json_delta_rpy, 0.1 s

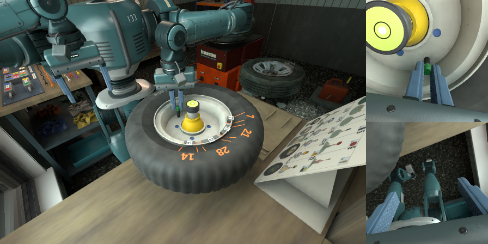R 282 -158 290, 0 0 -100, -1 -100 0, 90. L 385 57 203, 0 0 -100, -56 -83 0, 12. Base. Camera 780 -166 526, -64 39 -66, 56 83 -6

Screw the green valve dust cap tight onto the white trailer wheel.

{"left": {"position": {"x": -0.1, "y": -0.1, "z": 0.4}, "rotation": {"roll": -0.1, "pitch": 0.0, "yaw": -10.5}, "grip": 0.08}}
